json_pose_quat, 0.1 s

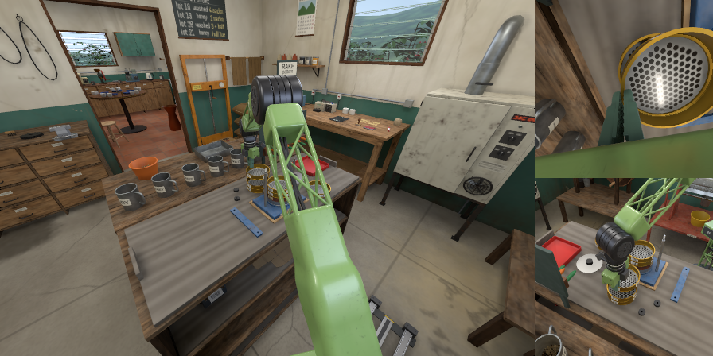R 991 104 123, 0 0 -100, -86 -51 0, 4. Base. Head -10 33. Camera 28 179 681, 83 -15 -55, -18 -98 0
{"arm": {"position": [0.991, 0.104, 0.123], "rotation": [0.001, 0.869, -0.494, -0.001], "gripper": 0.004}, "base": [0.000, 0.000, 0.000], "head": [-0.176, 0.576]}

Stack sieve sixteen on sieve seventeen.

{"arm": {"position": [0.998, 0.105, 0.095], "rotation": [0.000, 0.869, -0.495, 0.001], "gripper": 0.000}}
